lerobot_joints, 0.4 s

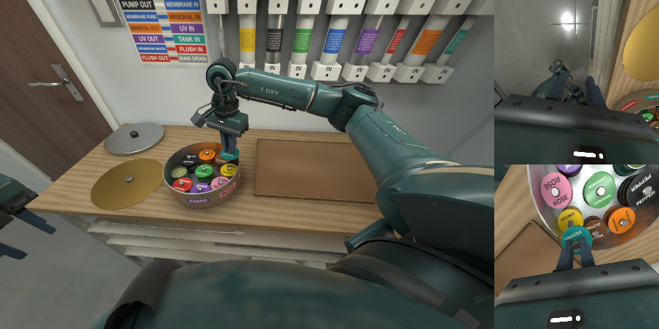R joints 86 37 -77 94 -92 101 113, 488 -164 935, 0 0 -100, 83 56 0, 14. L joints 129 60 -125 120 -74 81 -82, 383 265 949, -1 0 -100, 71 -70 0, 36. Torso joints 326. Base. Head -26 44. Camera 103 -36 1258, 64 -31 -70, -44 -90 0
{"right_j1.pos": 86.3, "right_j2.pos": 36.8, "right_j3.pos": -77.4, "right_j4.pos": 94.0, "right_j5.pos": -92.1, "right_j6.pos": 100.6, "right_j7.pos": 112.8, "right_grip.pos": 12, "left_j1.pos": 129.1, "left_j2.pos": 60.2, "left_j3.pos": -125.0, "left_j4.pos": 119.8, "left_j5.pos": -73.6, "left_j6.pos": 81.1, "left_j7.pos": -82.2, "left_grip.pos": 32, "t1.pos": 326.1, "forward.pos": 0.0, "left.pos": 0.0, "turn_left.pos": 0.0, "pan.pos": -26.1, "tilt.pos": 44.2}

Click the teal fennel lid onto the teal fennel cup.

{"right_j1.pos": 87.5, "right_j2.pos": 18.5, "right_j3.pos": -79.1, "right_j4.pos": 79.2, "right_j5.pos": -94.5, "right_j6.pos": 99.4, "right_j7.pos": 119.6, "right_grip.pos": 7, "left_j1.pos": 129.1, "left_j2.pos": 60.3, "left_j3.pos": -125.1, "left_j4.pos": 119.8, "left_j5.pos": -73.6, "left_j6.pos": 81.1, "left_j7.pos": -82.3, "left_grip.pos": 32, "t1.pos": 326.1, "forward.pos": -0.1, "left.pos": 0.0, "turn_left.pos": 0.0, "pan.pos": -26.1, "tilt.pos": 44.2}
